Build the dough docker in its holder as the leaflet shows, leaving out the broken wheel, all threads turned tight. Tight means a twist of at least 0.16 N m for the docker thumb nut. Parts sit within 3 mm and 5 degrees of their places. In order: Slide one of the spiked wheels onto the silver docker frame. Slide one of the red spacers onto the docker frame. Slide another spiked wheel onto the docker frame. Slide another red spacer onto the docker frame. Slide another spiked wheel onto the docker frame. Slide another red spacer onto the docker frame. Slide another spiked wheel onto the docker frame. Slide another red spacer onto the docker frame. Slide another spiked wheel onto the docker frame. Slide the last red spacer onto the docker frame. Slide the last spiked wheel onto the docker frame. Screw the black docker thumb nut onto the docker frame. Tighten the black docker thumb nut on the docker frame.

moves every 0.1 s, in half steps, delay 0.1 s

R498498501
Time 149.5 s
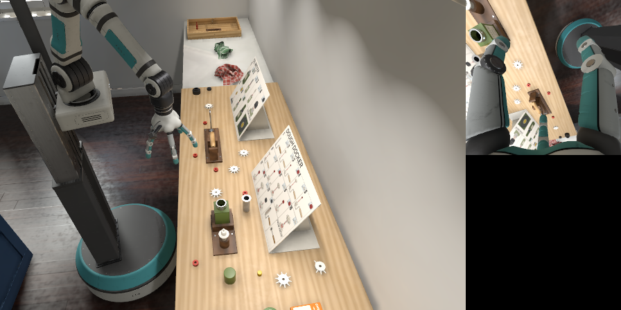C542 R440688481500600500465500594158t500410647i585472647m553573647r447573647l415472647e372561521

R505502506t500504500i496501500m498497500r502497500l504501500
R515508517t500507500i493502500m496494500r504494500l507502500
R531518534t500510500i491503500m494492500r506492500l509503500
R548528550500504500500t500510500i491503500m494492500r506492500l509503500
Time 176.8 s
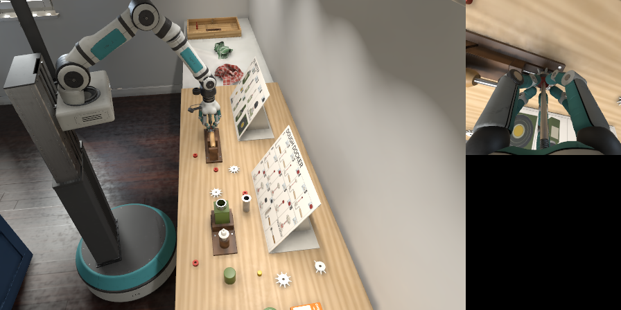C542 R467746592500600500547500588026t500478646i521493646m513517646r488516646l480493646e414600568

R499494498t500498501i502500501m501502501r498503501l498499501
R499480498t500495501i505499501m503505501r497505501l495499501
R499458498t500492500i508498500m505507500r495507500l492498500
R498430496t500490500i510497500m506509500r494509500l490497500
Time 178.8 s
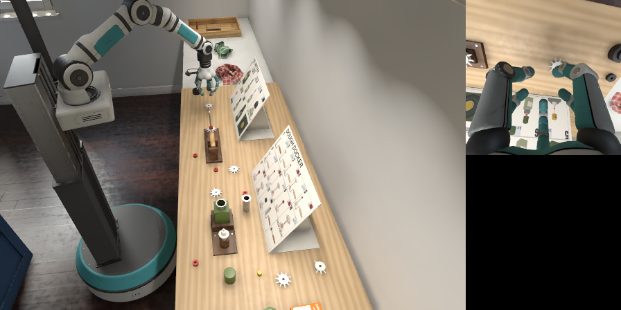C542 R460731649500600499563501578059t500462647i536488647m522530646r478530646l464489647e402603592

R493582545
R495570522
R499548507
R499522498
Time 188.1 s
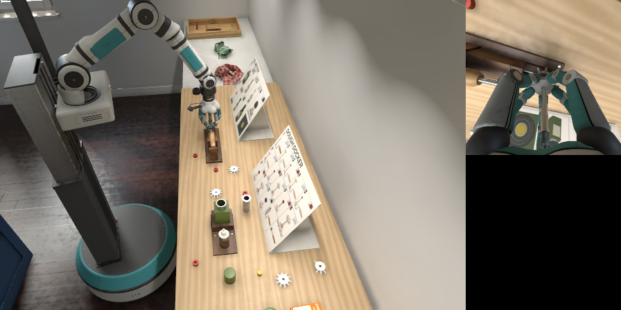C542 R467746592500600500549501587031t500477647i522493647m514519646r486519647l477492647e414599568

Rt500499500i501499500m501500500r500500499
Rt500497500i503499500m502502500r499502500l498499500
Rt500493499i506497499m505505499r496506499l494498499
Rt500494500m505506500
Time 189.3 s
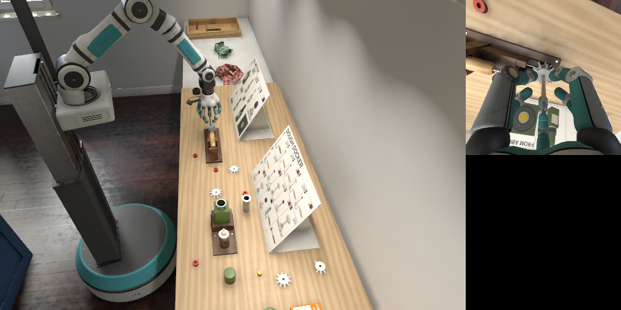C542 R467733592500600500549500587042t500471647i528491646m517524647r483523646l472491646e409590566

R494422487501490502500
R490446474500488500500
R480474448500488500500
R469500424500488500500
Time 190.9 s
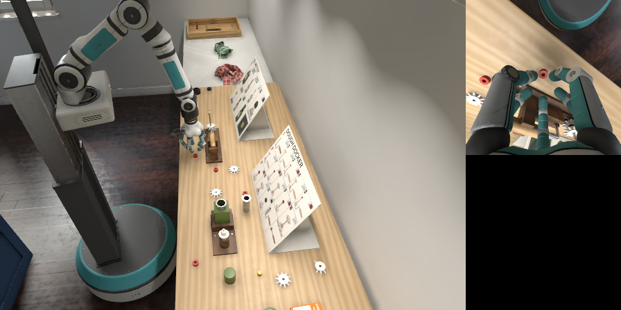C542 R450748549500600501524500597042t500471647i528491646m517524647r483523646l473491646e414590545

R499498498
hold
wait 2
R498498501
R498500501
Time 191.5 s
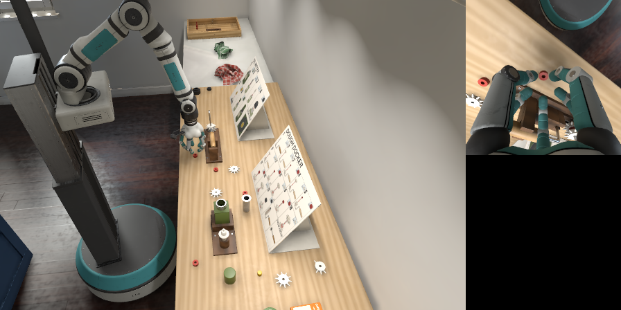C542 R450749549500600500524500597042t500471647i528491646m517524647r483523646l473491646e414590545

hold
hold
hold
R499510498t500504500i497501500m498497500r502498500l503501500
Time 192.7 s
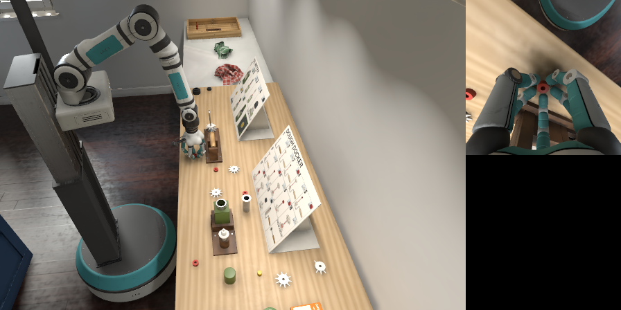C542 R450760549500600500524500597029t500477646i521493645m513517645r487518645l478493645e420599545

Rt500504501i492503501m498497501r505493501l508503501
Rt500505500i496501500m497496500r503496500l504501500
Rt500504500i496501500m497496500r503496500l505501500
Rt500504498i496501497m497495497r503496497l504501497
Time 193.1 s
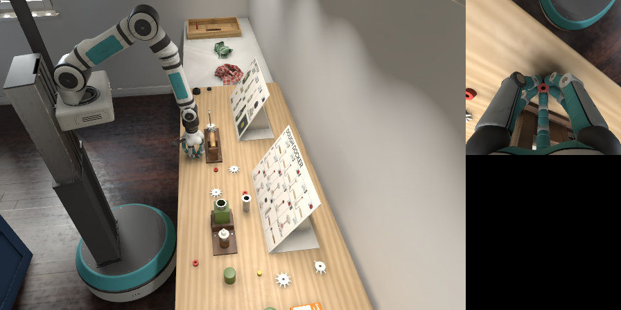C542 R450760549500600500524500597019t500482647i516495647m511514647r490514647l483494647e420599545

Rt500507496i491503494m494492494r506492494l509503494
R497500499t500509494i488504492m492489492r507490492l511504492
R498484501r507490493
R500462500l511505494
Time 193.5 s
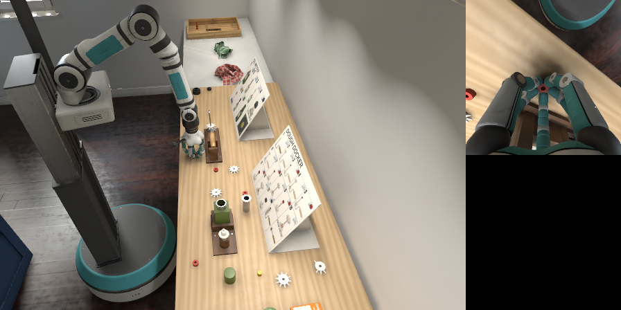C542 R449759549500600500524500597016t500484646i515495645m510513646r491513646l485494645e420599545

R501434502m492489493
R501414506
R506402517
R511400528
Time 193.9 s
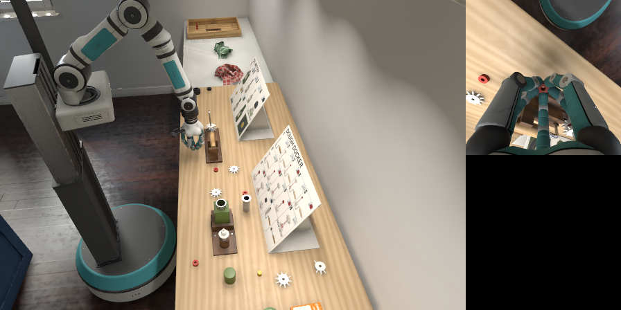C542 R450744550500600500524500597016t500484646i515495645m510513646r491513646l485495645e413589545

R515404542
R520410552
R526420565
R530432574
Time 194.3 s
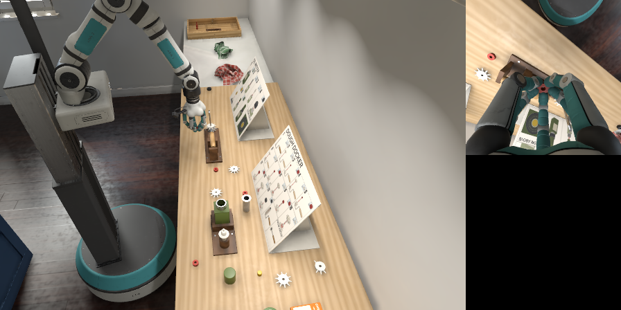C542 R454724560500600500524500597016t500484646i515495645m510513646r491513646l485495645e401577548

R535446583
R536458587
R537474589
R535488583i489502494m491489492l510506494
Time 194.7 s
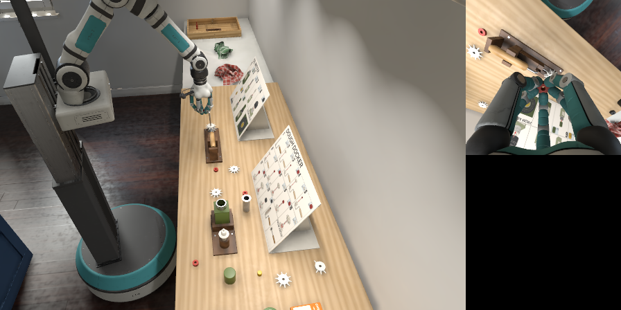C542 R462713579500600500524500597016t500484646i515496645m510513646r491513646l485495645e397575555

R525496563
R517500541
R508500518
hold
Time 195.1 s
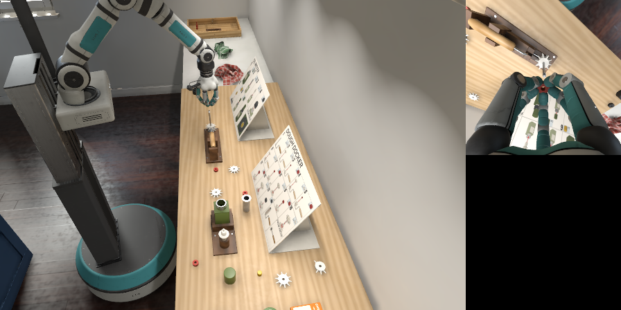C542 R467713592500600500524500597016t500484646i515495645m510513646r491513646l484495645e400579562

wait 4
R498498496
hold
hold
hold
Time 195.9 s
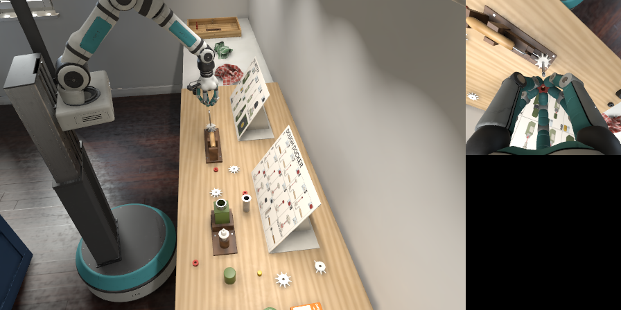C542 R467713592500600500524500597016t500484646i515495645m510513646r491513646l484495645e400579562

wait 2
R498500496
R498504496
R496508497
R496508497
R496508497
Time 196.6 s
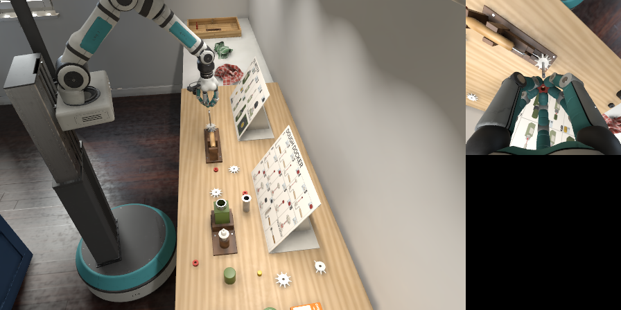C542 R467714592500600500524500597016t500484646i515495645m510513646r491513646l484495645e400580562

R496508497
R496508497
R498510496
R498510496
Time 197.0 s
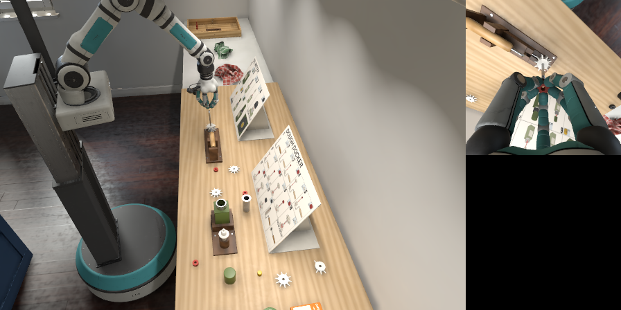C542 R467716592500600500524500597016t500484646i515495645m510513646r491513646l484495645e401581563

R499508498
R499508498t500509495i490503495m490489492r507490493
R499508498
R498508496
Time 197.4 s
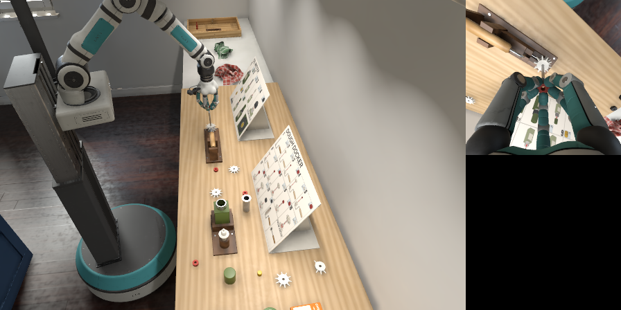C542 R467719592500600500524500597016t500484646i515495645m510513646r491513646l485495645e402582563

R498508496
R498508496
R499508498
R499508498
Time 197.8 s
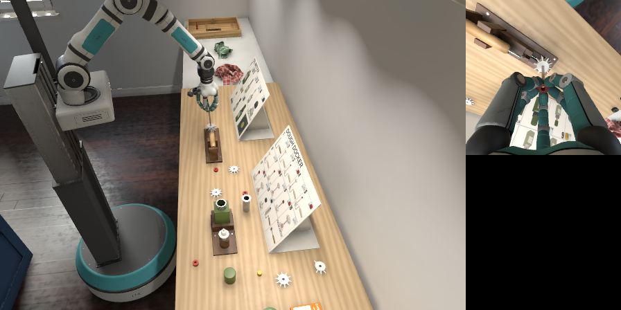C542 R467721592500600500524500597016t500484646i515495646m509513646r491513646l485495645e403583564

R499508498i490502495l509506495
R498506496
hold
hold
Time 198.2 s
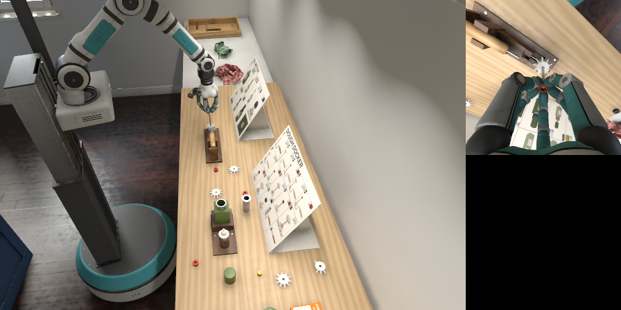C542 R467723592500600500524500597016t500484646i515495646m509513646r491513646l484495646e404584564

hold
R499514498
R499530498
R499550498
R501562497
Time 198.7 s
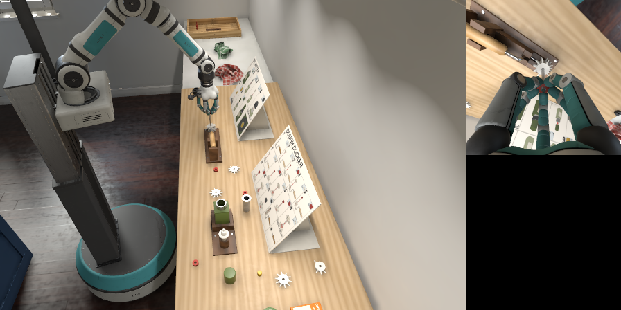C542 R467726592500600500524500597016t500484646i515495646m509513646r491513646l484495646e406586565

R499566498
R499560498t500507497i493502497m493491494r505492496l507505496
R498544496t500502499i497501499m498497498r502497499l503502499
R499526498t500499500i501500500m500501500r500501500l499500500
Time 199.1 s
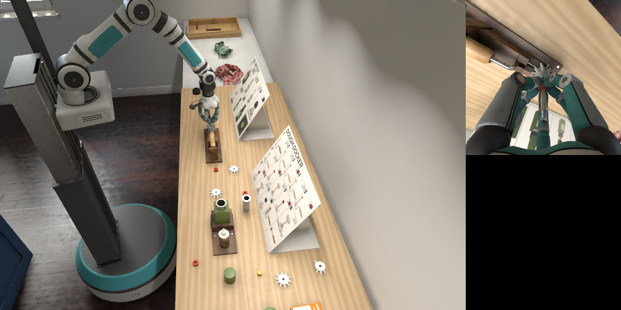C542 R467740592499600500524500597016t500484646i515495646m509513646r491513646l484495646e412595567

R499512498
Rm500500499r500500499
R498498496t500499499i501499499m500500499r499500499l499500499
Rt500497500i503499500m502502500r498502500l497499500
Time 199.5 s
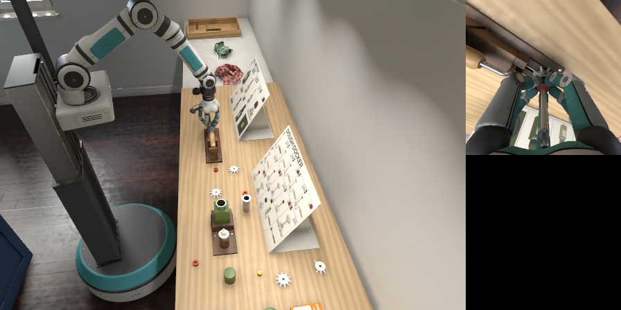C542 R467744592500600500524500597020t500482646i516495646m511515646r490515646l483494646e413598568

Rt500495500i505498500m503504500r497504500l495498500
Ri504499500r498503500l496499500
R499496498t500499500i502499500m501502500l499500500
R499482498t500496501i504498501m502503501r498504501l496499501
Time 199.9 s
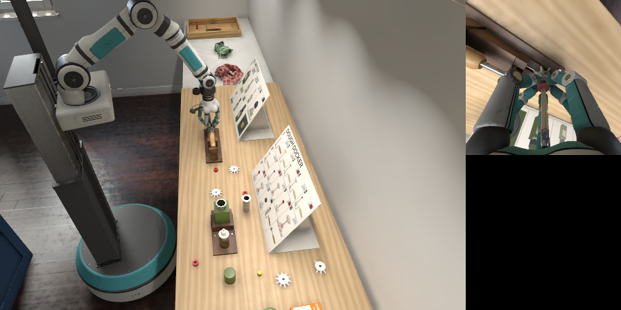C542 R467744592500600500524500597028t500478646i520494646m513518646r487517646l479493646e413598568

R499462498t500493501i507497501m504506501r496506501l493498501
R499434498t500490501i510497501m506508501r494508501l490497501
R498412496t500489500i512497500m507509500r493509500l489496500
R498404496t500491500i509497500m506507500r494508500l491497500
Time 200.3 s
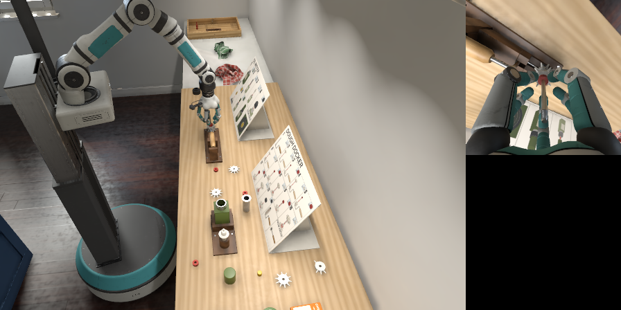C542 R467736592500600500524500597041t500471647i526491646m516523647r484523647l473492647e410592567

R500406496i506498500
R507426481
R515450462
R528478436
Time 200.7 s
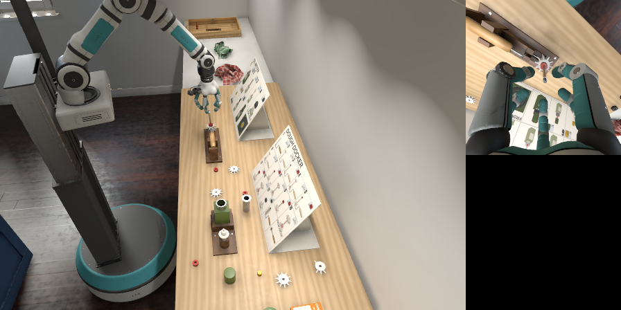C542 R468717590500600500524500597058t500463647i535489647m522530647r478530647l465489647e402581562

R535498415
R539512404500498500500
R540520402
R542522401
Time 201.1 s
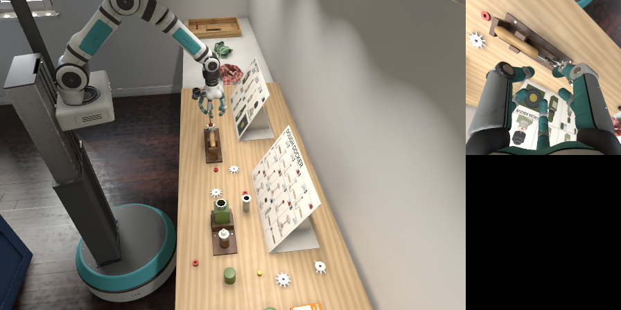C542 R475716574500600500523500597059t500462647i536488647m522530647r478531647l464489647e405582554

R541522404
R541522404
R541526404
R539530404
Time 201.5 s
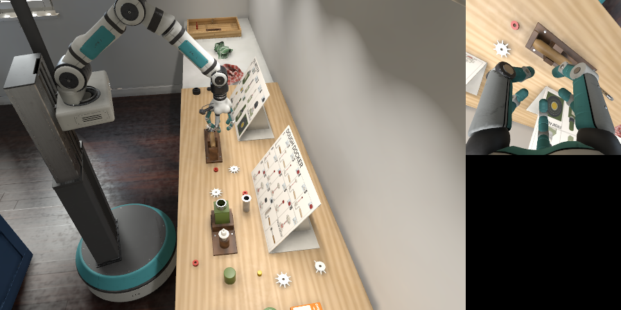C542 R485721553500600501523499597059t500462647i536488647m522530647r478531647l464489647e412587545

R536536408
R535550415497498499500
R533562425
R524574442
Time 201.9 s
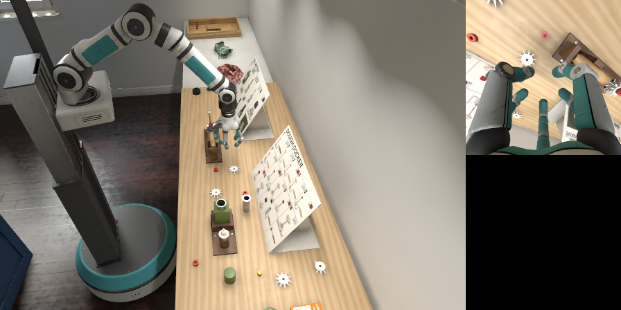C542 R493730533499600500522500598059t500462647i536488647m522530647r478531647l464489647e419597535

R514578460
R506564480
R503542492
R499520498
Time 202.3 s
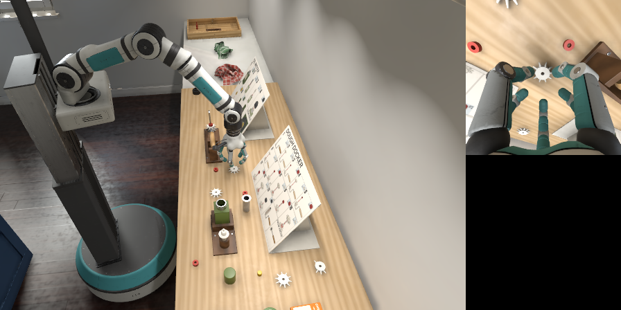C542 R497746524499600500522500598059t500462647i536488647m522530647r478531647l464489647e426611530

hold
hold
hold
hold
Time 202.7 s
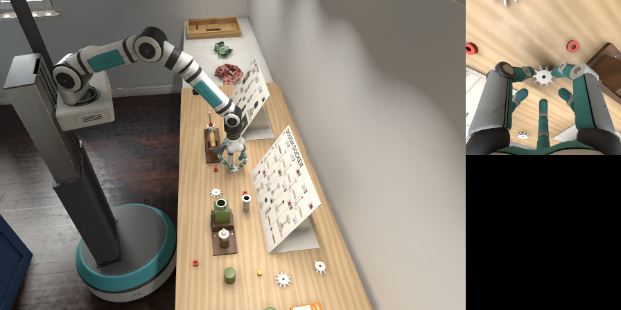C542 R498749523500600500522500598059t500462647i536488647m522530647r478531647l464489647e426613530

hold
R499498503
R497498504
hold
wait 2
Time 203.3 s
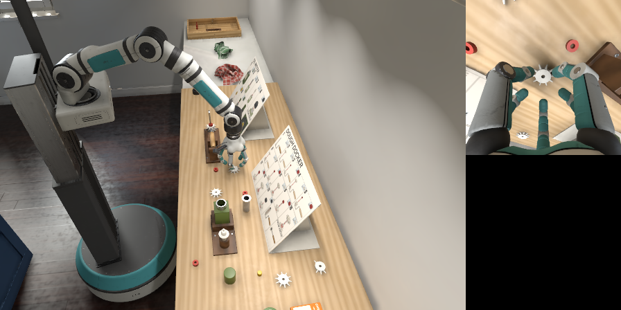C542 R498749524500600500522501598059t500462647i536488647m522530647r478531647l464489647e426613530

R498510501t500505500i497501500m497497500r502497500l503501500
R498524501t500503499i497501499m497497499r502497499l503501499
R498538501t500507498i491503497m494492497r506492497l509503497
R498540501t500501500i498501500m499499500r501498500l502500500
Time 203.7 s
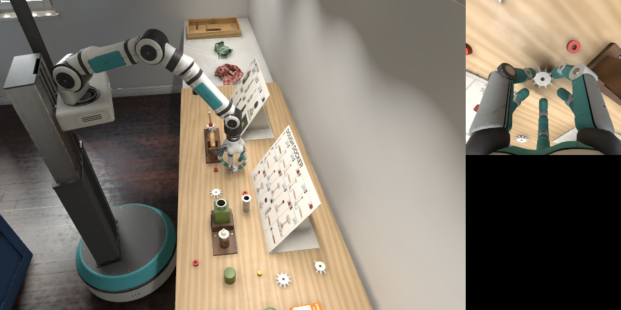C542 R498753524500600500522501598053t500466647i533489646m520527647r480528646l467489646e427615530

R496534500t500502500i498501500m498498500r501498500l502500500
R497520499t500505498i494502498m496494498r504495498l506502498
R499510498t500502501i499500501m499499501r501499501l500500501
R498504501t500504501i497501501m498497501r502497501l503501501
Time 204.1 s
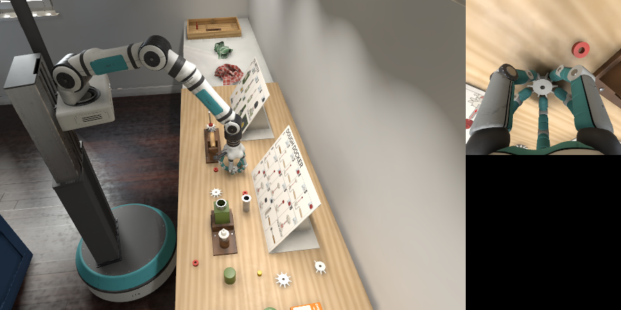C542 R497759524500600500522500598041t500471645i528491645m516522645r483523645l472491645e429621530

R498502501t500506502i496501502m498497502r502496502l504501502
Rt500509500i492503501m495493500r505493500l508503501
Rt500506500i490503500m497496500r503496500l510504500
Rt500507499i495502500m496495499r504495500l505502500
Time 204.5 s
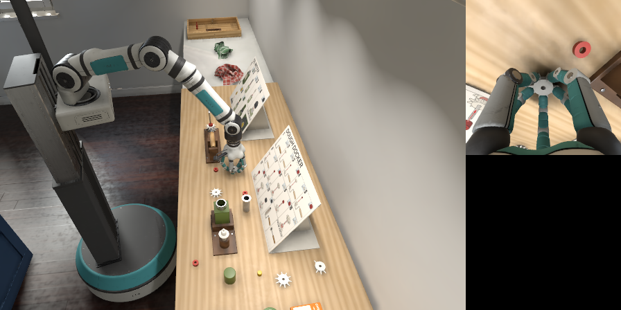C542 R498759524500600500522500598034t500475648i524492647m515520648r485520647l476492647e429621530

Ri494502499m499498499r504495499l506502499
Rt500506497i493502496m496494496r504495497l507502496
Rt500510495i486504493m492488493r507490493l513504493
Rt500514493i481506490m488483490r510485490l519506490
Rt500514493i481506490r510485490
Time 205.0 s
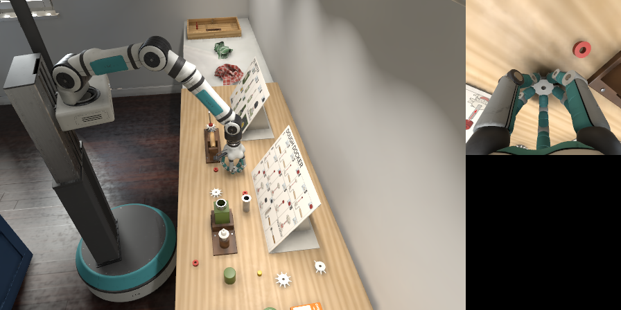C542 R498759524500600499522501598031t500477648i522493647m514520647r486519647l478493647e429621530

hold
Rr510486491
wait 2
R497484499
R496464502
R496434506
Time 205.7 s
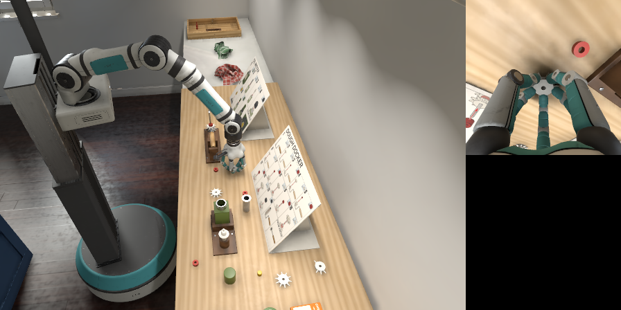C542 R498758524500600499522501598030t500478647i521493647m514519647r487518646l478493647e429621530

R493412512
R485402525
R480402538
R474410554501500502500
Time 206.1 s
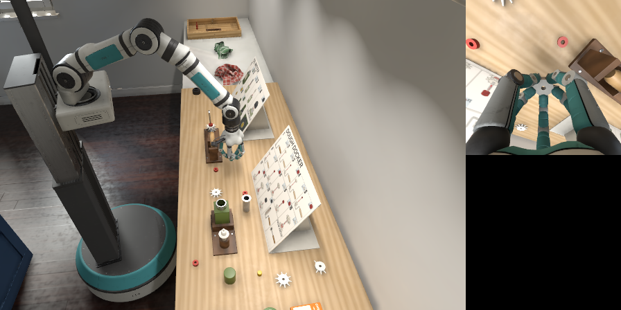C542 R496739528500600499522500598030t500478647i521493647m514519647r487518646l478493647e424607532

R470422567
R463436577
R460448585
R458458590
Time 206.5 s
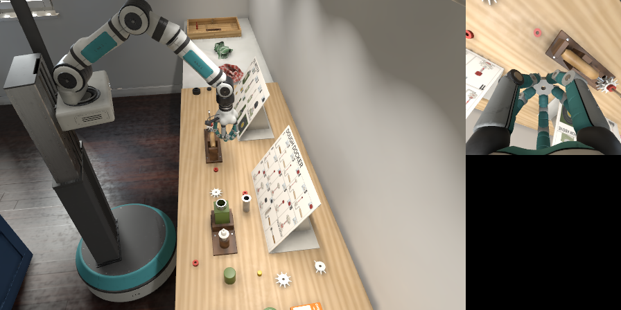C542 R489723543500600500522500598030t500478647i521493647m514519647r487518646l478493647e416592539

R457466593
R457468593
R457470593
R456472594
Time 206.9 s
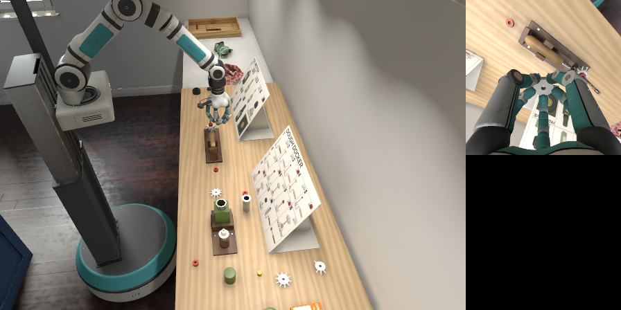C542 R480716564500600499522501598030t500478647i521493647m514519647r487518646l478493647e408584549

R456476594
R457482588
R461488582
R470494563
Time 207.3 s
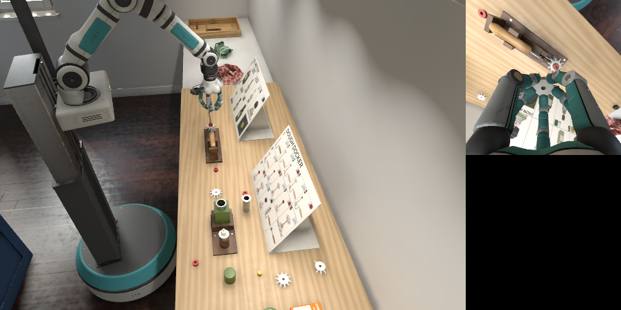C542 R471712584500600499522501598030t500478647i521493647m514519647r487518646l478493647e401579558

R479498541
R489498518
hold
Ri482505490r509486492l518505490
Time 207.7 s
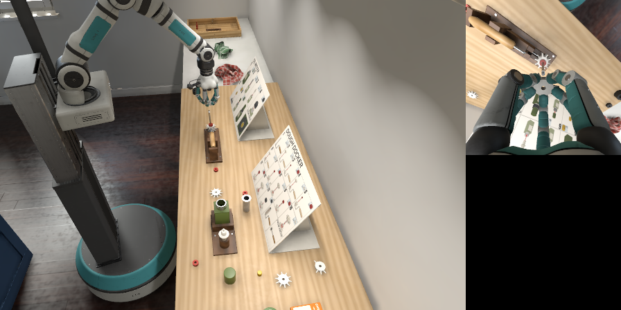C542 R467711592500600499522501598030t500478647i521493647m514519647r487518646l478493647e399579562

hold
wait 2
R500498496
hold
hold
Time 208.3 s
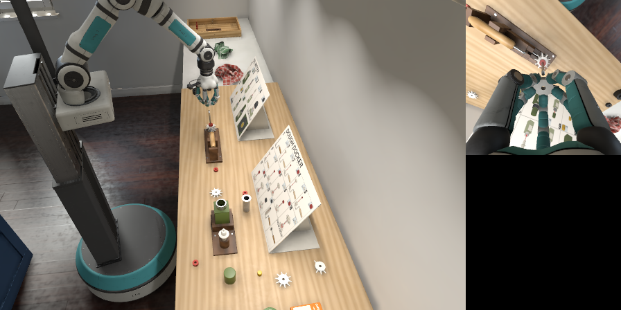C542 R467711592500600500522500598030t500478647i521493647m514519647r487518646l479493647e399579562

R498500496
hold
R498498496
hold
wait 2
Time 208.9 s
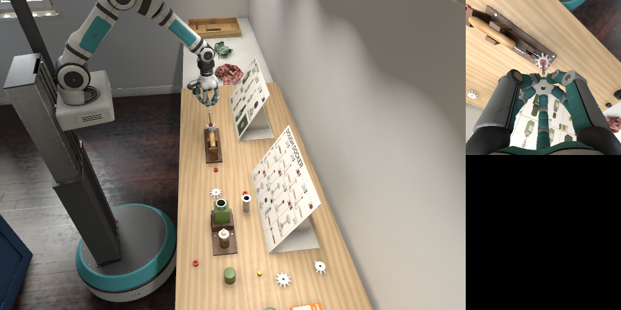C542 R467712592500600500522500598030t500478647i521493647m514519647r487518646l479493647e399579562

hold
R498500496
R498506496
R496508497
R496508497
R496508497
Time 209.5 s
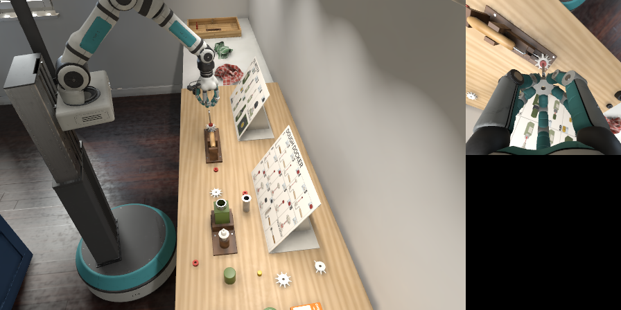C542 R467713592500600500522500598030t500478647i521493647m514519647r487518646l479493647e400579562

R498510496
R498510496
R498508496
R498508496
